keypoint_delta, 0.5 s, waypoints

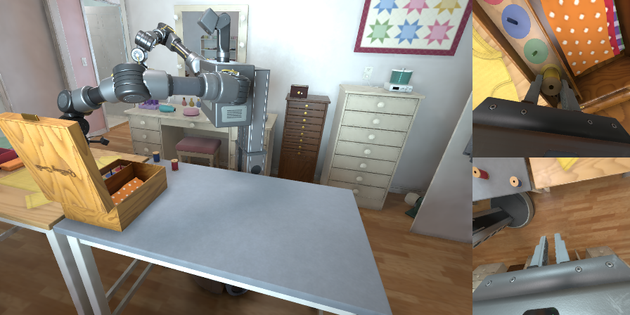R -515 258 1366, 0 100 -1, -98 0 20, 15. L -548 467 768, 0 100 0, 50 0 -87, 35. Base. Camera 590, 1 42 91, 100 -3 0

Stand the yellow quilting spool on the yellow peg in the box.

R500500500500500500500500501 L499501500508499490497499509 B500500500
